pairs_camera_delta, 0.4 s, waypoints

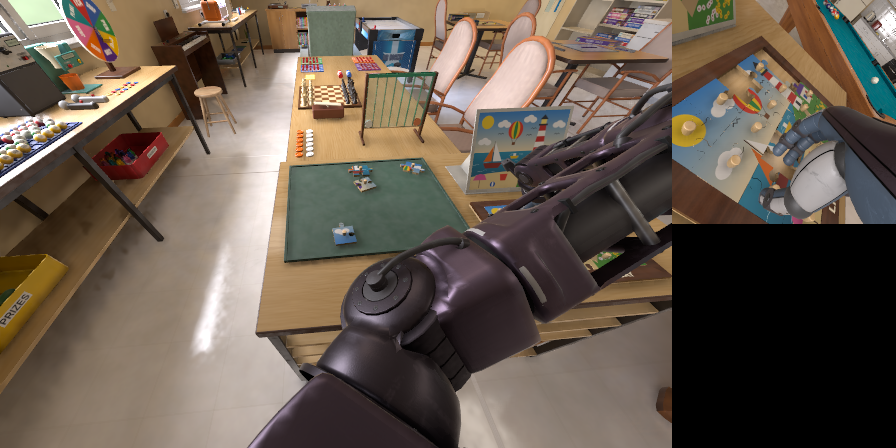R 497 -9 583, 0 67 75, 100 -5 4, 31, tips 12 18 105, 20 62 105, 5 62 106, -8 34 56, -18 32 50. Base. Head -60 48. Camera 509, 0 -67 -74

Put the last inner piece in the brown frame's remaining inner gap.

position x=-115 y=-64 z=+64 rotation rx=+0.2 ry=-13.4 rz=-14.5 thumb thumb_x=+0 thumb_y=+0 thumb_z=+0 index index_x=+0 index_y=+1 index_z=+0 middle middle_x=+0 middle_y=+1 middle_z=+0 ring ring_x=+0 ring_y=+0 ring_z=+0 little little_x=+0 little_y=+0 little_z=+0 | base forward=+0 left=+0 turn_left=+0.0
